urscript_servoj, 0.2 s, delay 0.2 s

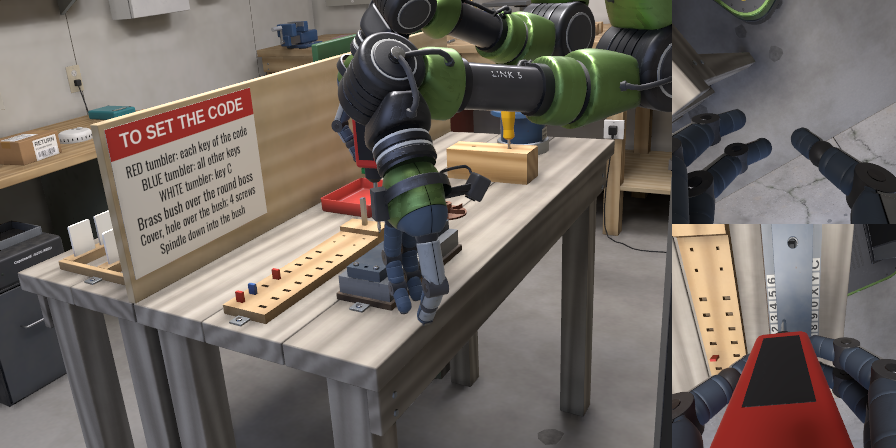R joints -50 4 108 -36 -94 -120, 403 59 215, -1 0 -100, -95 32 1, 35, tips 0 -26 144, 12 26 146, -12 26 146. L joints 32 -14 116 -40 -97 -100, 291 437 151, 0 0 -100, -49 87 0, 24, tips 0 14 145, 12 -38 146, -12 -16 146. Torso joints 776. Base. Camera 197 1098 490, 24 -91 -34, -97 -22 -10
servoj([-0.8675, 0.0697, 1.8840, -0.6365, -1.6421, -2.1012]) # right
rq_move(185) # right
set_thumb([0.000, -0.026, 0.144]) # right
set_index([0.012, 0.026, 0.146]) # right
set_middle([-0.012, 0.026, 0.146]) # right
servoj([0.5620, -0.2474, 2.0164, -0.7030, -1.6876, -1.7407]) # left
rq_move(206) # left
set_thumb([0.000, 0.014, 0.145]) # left
set_index([0.012, -0.038, 0.146]) # left
set_middle([-0.012, -0.016, 0.146]) # left
set_torso([0.776])
set_base([0.000, 0.000, 0.0000])

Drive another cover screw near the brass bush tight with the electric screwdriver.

servoj([-0.7483, -0.2063, 2.1692, -0.6134, -1.6039, -2.1658]) # right
rq_move(214) # right
set_thumb([0.000, 0.017, 0.119]) # right
set_index([0.012, -0.009, 0.131]) # right
set_middle([-0.012, -0.010, 0.130]) # right
servoj([0.5622, -0.2467, 2.0141, -0.7033, -1.6863, -1.7399]) # left
rq_move(205) # left
set_thumb([0.000, 0.015, 0.145]) # left
set_index([0.012, -0.038, 0.147]) # left
set_middle([-0.012, -0.017, 0.146]) # left
set_base([0.000, 0.000, 0.0001])
